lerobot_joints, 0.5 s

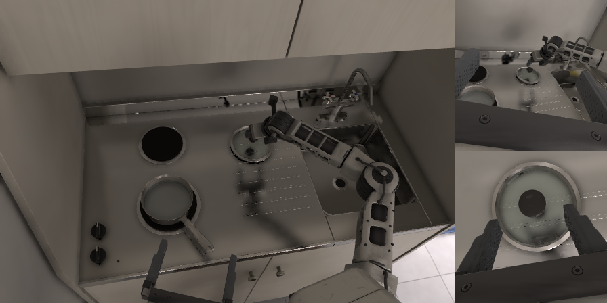R joints 110 76 -116 74 -105 61 44, 506 -609 114, 40 -33 -86, -64 -77 0, 71. L joints 79 19 -37 125 -116 64 32, 364 -69 445, 40 -91 -9, -92 -40 0, 110. Torso joints 419. Camera 258 87 1039, 26 -51 -82, -82 -56 9
{"right_j1.pos": 110.2, "right_j2.pos": 75.8, "right_j3.pos": -116.2, "right_j4.pos": 74.5, "right_j5.pos": -104.5, "right_j6.pos": 61.1, "right_j7.pos": 43.6, "right_grip.pos": 64, "left_j1.pos": 78.7, "left_j2.pos": 19.4, "left_j3.pos": -36.6, "left_j4.pos": 125.0, "left_j5.pos": -116.3, "left_j6.pos": 64.5, "left_j7.pos": 32.1, "left_grip.pos": 100, "t1.pos": 419.0}

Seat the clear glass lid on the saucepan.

{"right_j1.pos": 104.1, "right_j2.pos": 72.2, "right_j3.pos": -116.8, "right_j4.pos": 68.0, "right_j5.pos": -101.7, "right_j6.pos": 54.5, "right_j7.pos": 42.3, "right_grip.pos": 58, "left_j1.pos": 78.7, "left_j2.pos": 19.4, "left_j3.pos": -36.6, "left_j4.pos": 125.0, "left_j5.pos": -116.3, "left_j6.pos": 64.5, "left_j7.pos": 32.1, "left_grip.pos": 100, "t1.pos": 418.9}
